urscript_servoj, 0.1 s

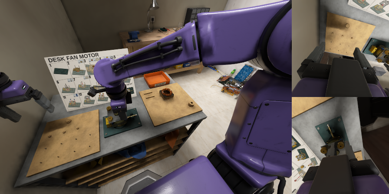R joints 163 6 41 109 3 -75 171, 393 -37 112, 0 0 -100, -98 21 0, 31. L joints 170 13 6 97 12 -89 34, 478 269 177, 0 0 -100, 0 -100 0, 94. Torso joints 609. Base. Head -23 46. Camera 124 -31 477, 64 -27 -72, -39 -92 0
servoj([2.8500, 0.1090, 0.7202, 1.9050, 0.0546, -1.3015, 2.9776]) # right
rq_move(172) # right
servoj([2.9594, 0.2239, 0.1100, 1.6884, 0.2067, -1.5477, 0.5923]) # left
rq_move(0) # left
set_torso([0.609])
set_base([0.000, 0.000, 0.0000])
set_head([-0.4010, 0.8014])

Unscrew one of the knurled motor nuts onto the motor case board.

servoj([2.8504, 0.1098, 0.7203, 1.9030, 0.0561, -1.3049, 2.9780]) # right
rq_move(255) # right
set_base([0.000, 0.000, -0.0001])
